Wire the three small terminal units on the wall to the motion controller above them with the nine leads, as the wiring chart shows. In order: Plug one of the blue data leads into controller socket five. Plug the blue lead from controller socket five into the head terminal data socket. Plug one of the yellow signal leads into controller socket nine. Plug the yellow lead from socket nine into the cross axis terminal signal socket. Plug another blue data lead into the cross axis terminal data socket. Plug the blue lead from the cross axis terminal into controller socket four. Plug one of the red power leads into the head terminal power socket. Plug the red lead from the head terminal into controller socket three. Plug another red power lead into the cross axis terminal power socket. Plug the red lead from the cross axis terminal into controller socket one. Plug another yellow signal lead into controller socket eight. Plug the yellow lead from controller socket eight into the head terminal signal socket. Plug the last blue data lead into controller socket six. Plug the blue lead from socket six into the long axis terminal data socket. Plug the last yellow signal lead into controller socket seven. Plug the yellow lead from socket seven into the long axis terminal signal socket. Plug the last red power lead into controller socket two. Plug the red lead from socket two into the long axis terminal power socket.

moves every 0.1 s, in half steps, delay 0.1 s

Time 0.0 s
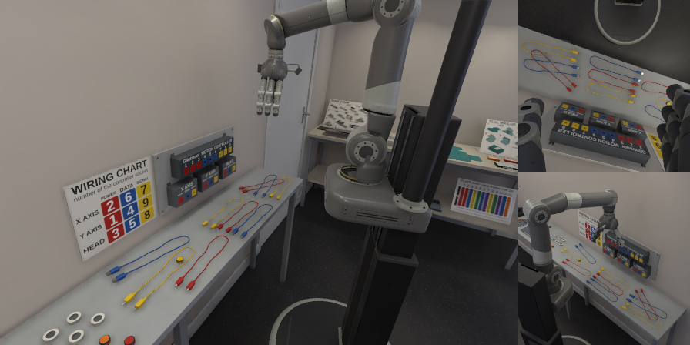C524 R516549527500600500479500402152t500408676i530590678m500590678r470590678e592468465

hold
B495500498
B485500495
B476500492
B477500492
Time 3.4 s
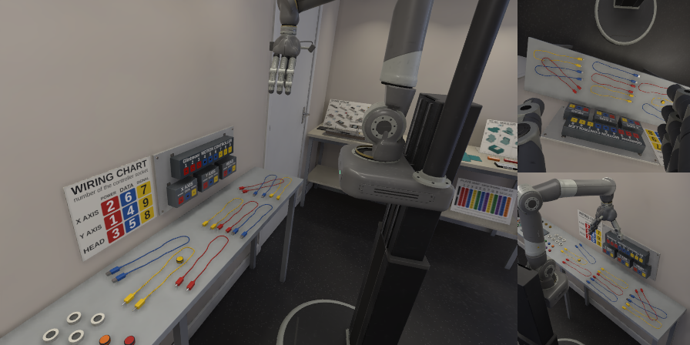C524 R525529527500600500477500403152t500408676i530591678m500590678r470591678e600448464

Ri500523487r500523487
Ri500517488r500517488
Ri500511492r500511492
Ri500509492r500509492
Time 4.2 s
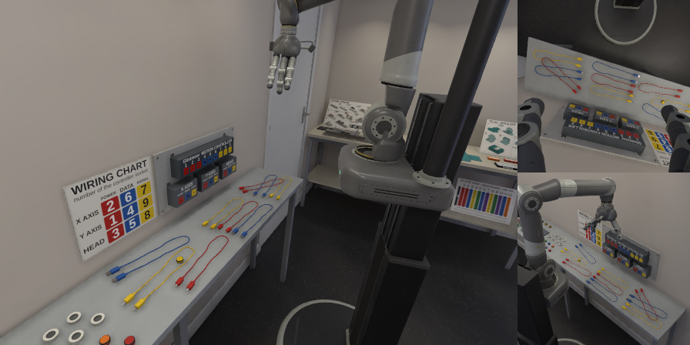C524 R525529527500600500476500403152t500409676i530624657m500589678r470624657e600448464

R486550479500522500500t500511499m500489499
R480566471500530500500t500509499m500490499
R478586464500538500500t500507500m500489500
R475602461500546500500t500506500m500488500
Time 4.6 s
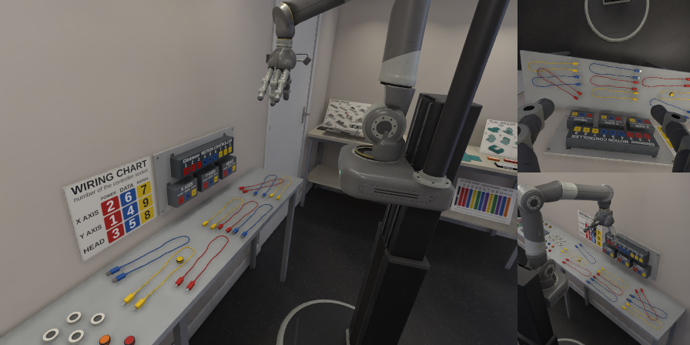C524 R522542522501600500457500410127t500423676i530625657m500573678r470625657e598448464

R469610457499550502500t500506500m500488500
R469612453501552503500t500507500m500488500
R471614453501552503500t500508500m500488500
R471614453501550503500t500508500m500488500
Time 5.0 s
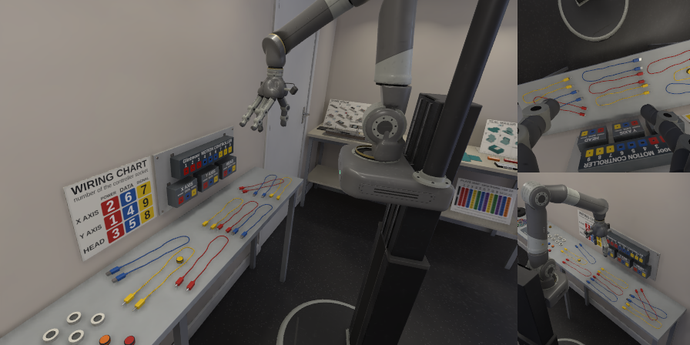C524 R515567512501600500426501433106t500429676i530625657m500559678r470625657e589449466

R471614453499550502500t500509500m500488500
R471614453499552502500t500509500m500488500
R471614453501552503500t500510500m500488500
R471614453501550504500t500510500m500488500
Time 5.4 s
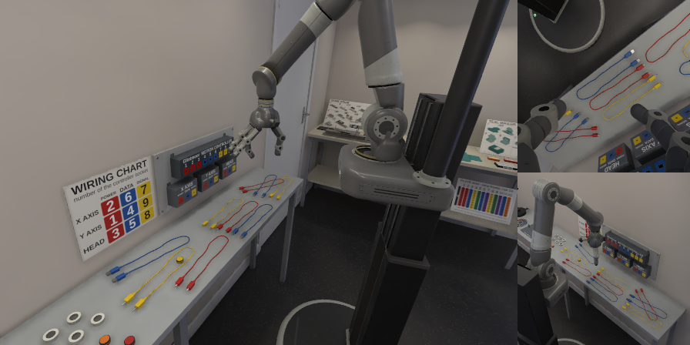C524 R508593502502600500405501468083t500439676i530625657m500545678r470625657e571452469

R471614453501550504500t500510500m500488500
R468614454501552503500t500509500m500488500e395554486
R469614453499552502500t500511500m500488500e397564482
R471614453499550502500t500512500m500488500e404570485
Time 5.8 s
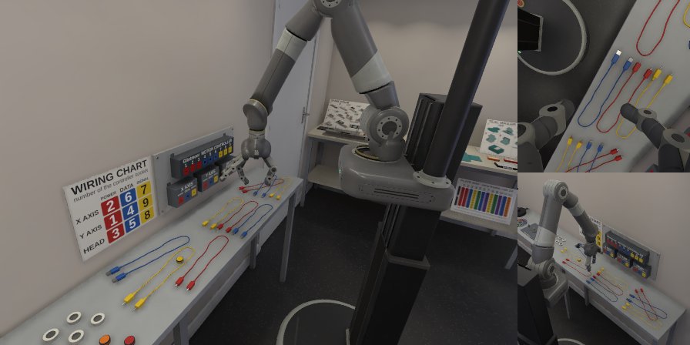C524 R502615493501600500400501503062t500448676i530625657m500533678r470625657e548463469

R475610461501546504500t500512500m500495500e411572489
R477602468501538504500t500512500m500495500
R482590476499526502500t500513500
R490578484499516502500t500513499
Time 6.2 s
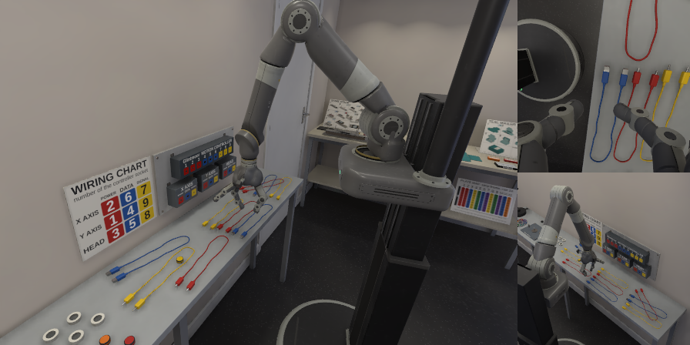C524 R496640484501600500407501537040t500460676i530625657m500523678r470625657e528479465

R495558494499508504500t500513499
R499536497t500506498i500498502m500490497r500498502
R500518500t500502500i500499500m500499500r500499500
Rt500504499i500499501m500495498r500499501
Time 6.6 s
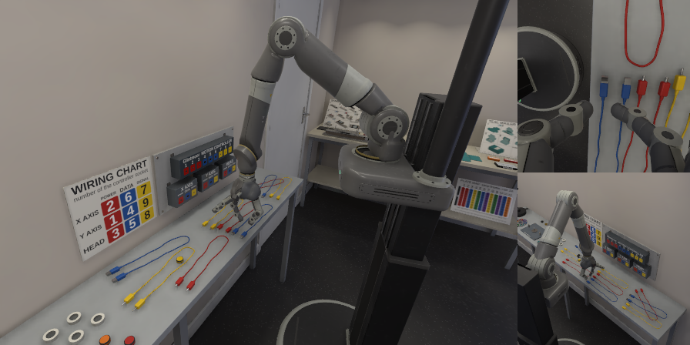C524 R495654482500600500410500544020t500474675i530624657m500517677r470624657e520489468

Rt500513496i500495504m500485493r500496504
Rt500501500i500501499m500503500r500501499
Rt500500501m500507502r500501499
R500510500m500512505
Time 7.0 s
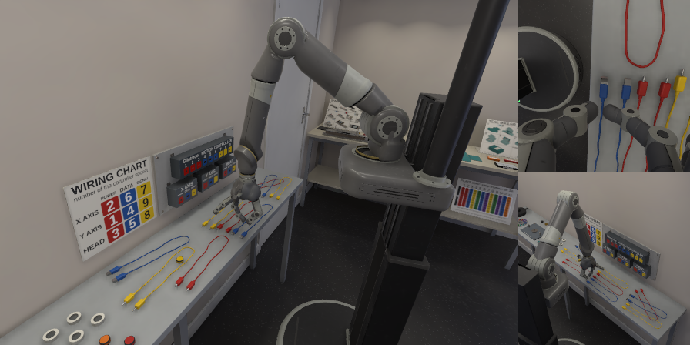C524 R495654482500600500410500544009t500480674i530622659m500512674r470622659e519490469

R498524499502502501500
R498536499
R496542499500502500500
R496540501
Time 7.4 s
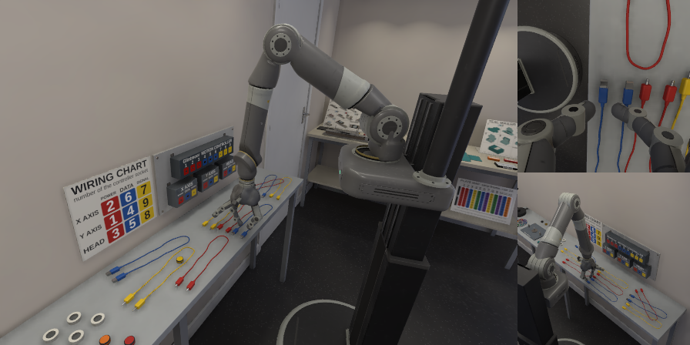C524 R495660482500600500411500545021t500477676i530624657m500521678r470624657e517494470

R497536501
R498528499
R501520498
R500514500
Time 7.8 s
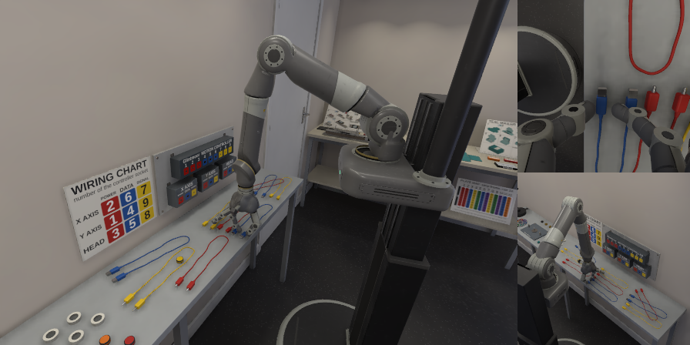C524 R494667482500600500411500546021t500477676i530624657m500521678r470624657e513501472

R499510502
R499508502m500501500
hold
hold
R499508502502500501500t500501500m500499500
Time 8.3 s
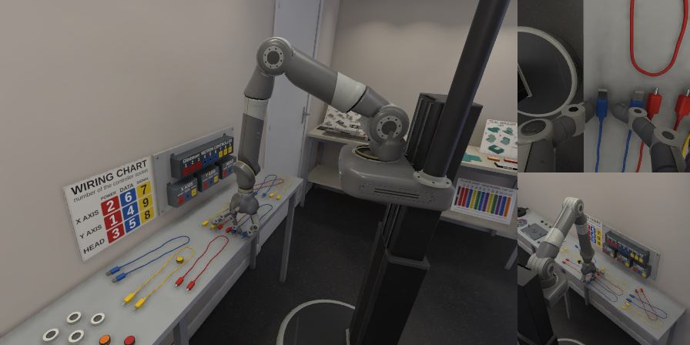C524 R494668482500600500411500546020t500477675i530624657m500520678r470624657e512503473

R499506502t500504500m500496500
hold
R499504502m500496500
R499496502t500504500m500496500
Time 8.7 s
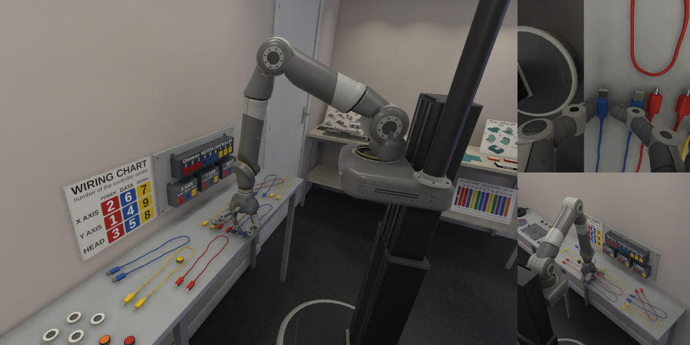C524 R494668482500600500411500546016t500478675i530624657m500517678r470624657e512503472

R499484502t500504500m500496500
R500464500t500499500m500499500
R500446500500502500500t500502499i500499501m500495498r500499501
R497432501497508501500t500505498i500495504m500491496r500493506
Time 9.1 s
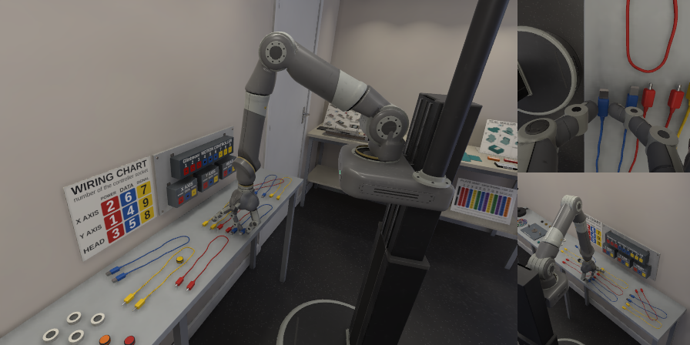C524 R494663482500600500411500546013t500480676i530624657m500516678r470624657e514499471

R492418504497512501500t500507497i500493506m500489495
R490400505495520503500i500492506r500492506
R486388504492528504500t500507498i500492506r500492506
R484382505491532503500t500507498i500492506r500492506
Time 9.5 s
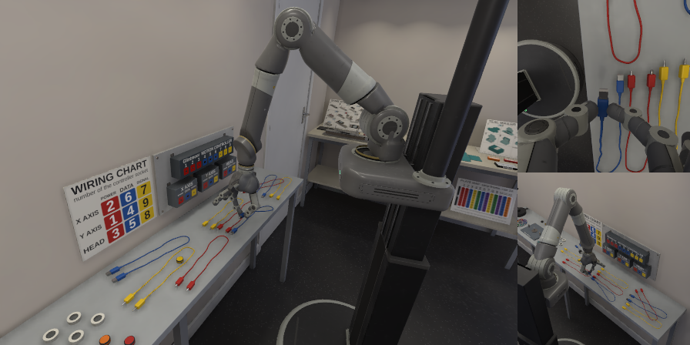C524 R492643483497600498418499557010t500481675i530617663m500514677r470616664e524484468

R483380507492534504500i500492505r500492505
R481378507492534506500i500492505r500492505
R482378505492532506500i500492505r500492505
R484378505494534506500i500492505m500490497r500492505
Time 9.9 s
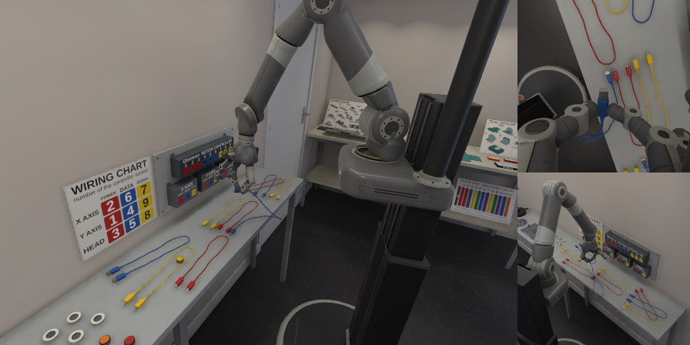C524 R489619484491599494433499574010t500481675i530608669m500514677r470608669e541467463

R482378505494534506500i500492504r500492505
R482378505494532506500i500491504r500494503
R483378507496532507500
R483378507496534507500
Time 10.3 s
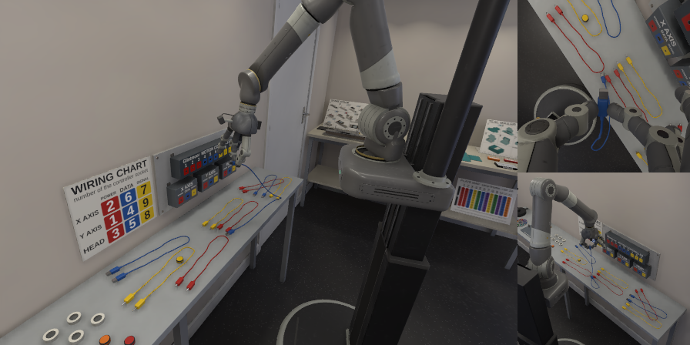C524 R485591485483598492454500589010t500481675i530599674m500514678r470599675e561455460

R482376505496534507500i500498502m500490496r500498501
R482376505498534508500
R480378504499534510500
R480378502499532510500
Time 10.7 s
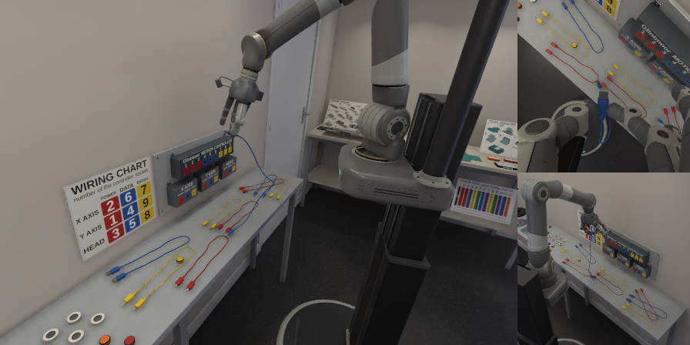C524 R480560487474596496483500598010t500481675i530595676m500514678r470596676e580450461

R479380500500532508500
R470396482500532508500
R458420460500530508500
R451452441500522506500
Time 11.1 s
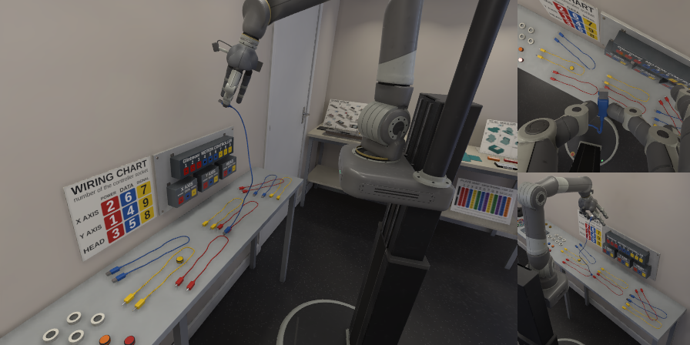C524 R475536485466594502508500600010t500481675i530595677m500514678r470596676e592448464

R450480432501516504500
R453496429501512503500
R455500429501510503500
R454500431501510504500
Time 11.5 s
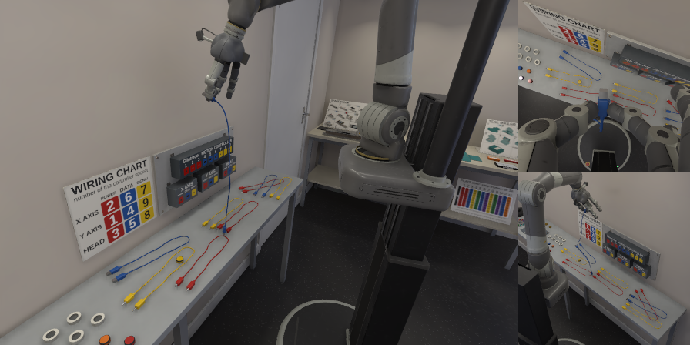C524 R464532470464593507520500598010t500481675i530595677m500514678r470596676e587448460

R454500431501510504500
R454502431501510504500
R456504434501510504500
R461516444501508504500e465514464
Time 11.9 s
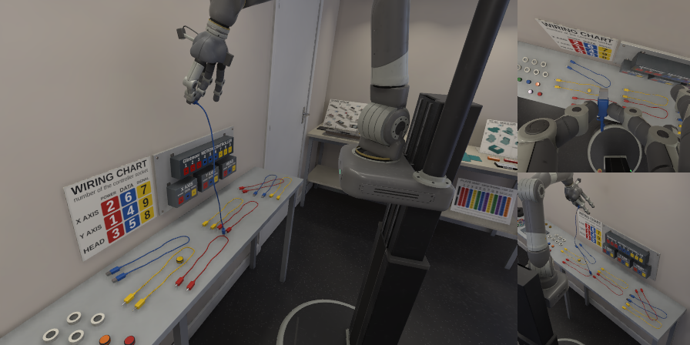C524 R454532455463592511528500596010t500481675i530595677m500514678r470596676e578450454

R469530459501508504500
R483542480
R496552505
R503558524504502501500
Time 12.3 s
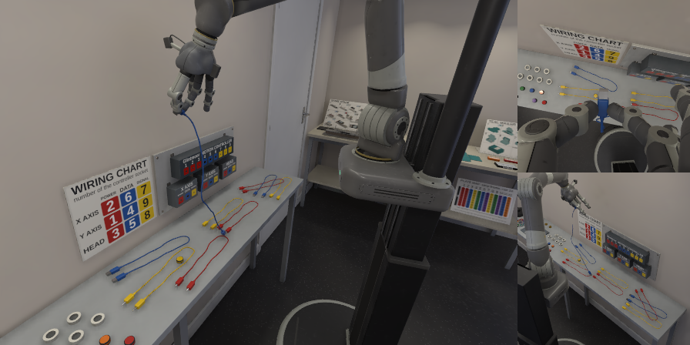C524 R448538447462591514533500594010t500481675i530595677m500514678r470596676e570453448

R502560534507504498500
R501562544514506496500
R503566558520508496500
R504566568523508494500
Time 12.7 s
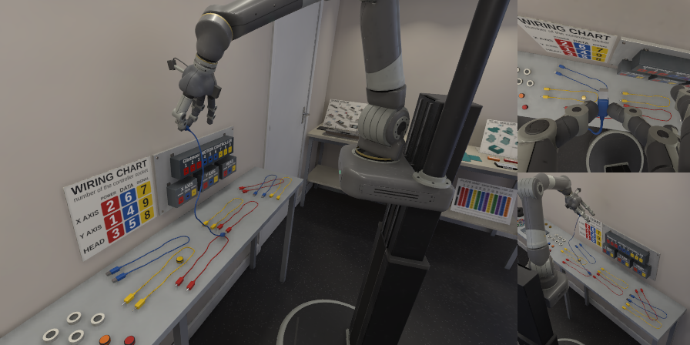C524 R448552455464591520536493593010t500481675i530595677m500514678r470596676e566455445

R502566574525510495500
R497566570525510495500
R492564567523508494500
R481558561518508495500
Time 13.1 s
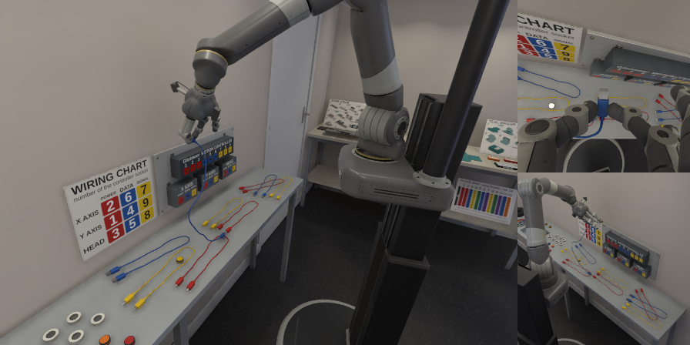C524 R448568472471587540542473587010t500481675i530595677m500514678r470596676e557460439

R472554556514506496500
R464548549509504497500
R456544541507502498500
R453538536504500499500
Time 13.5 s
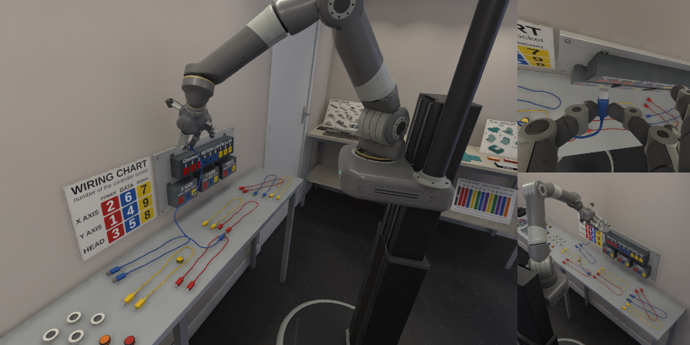C524 R442580485476583550544464582010t500481675i530595677m500514678r470596676e543470435

R453532529
R454528526
R460524521
R468518515
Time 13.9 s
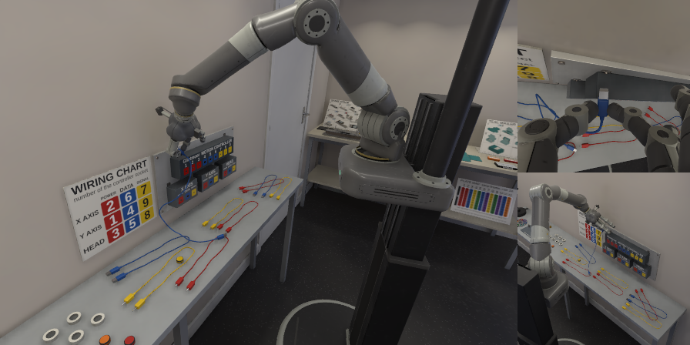C524 R433587491477583551544462582010t500481675i530595677m500514678r470596676e532479437

R480512511
R490506505
R497500501
hold
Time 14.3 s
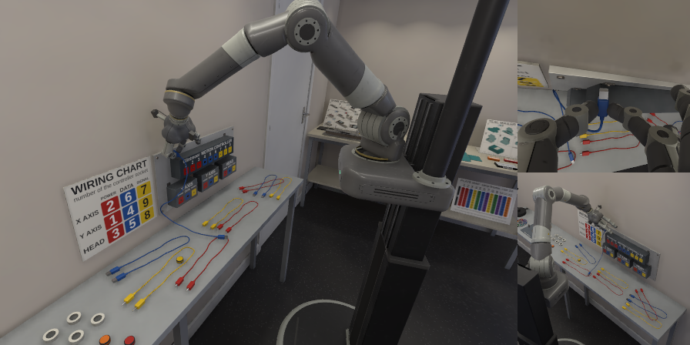C524 R427590493476583551544463582010t500481675i530595677m500514678r470596676e527483438

hold
hold
hold
hold
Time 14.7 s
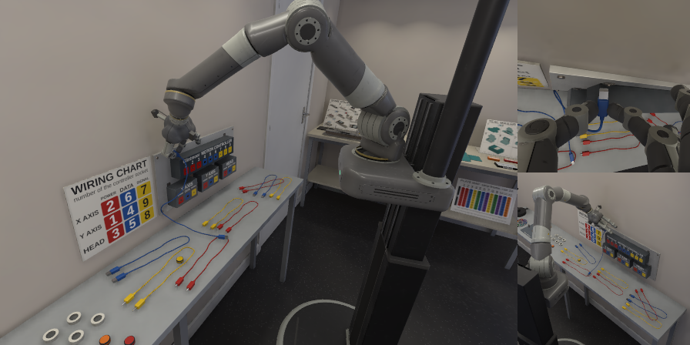C524 R427590493476583551544463582010t500481675i530595677m500514678r470596676e527483438

R501502503495500503500
R503504505490500505500t500506498m500491497r500499500
R501504509487500508500m500492497
R502504507485500508500
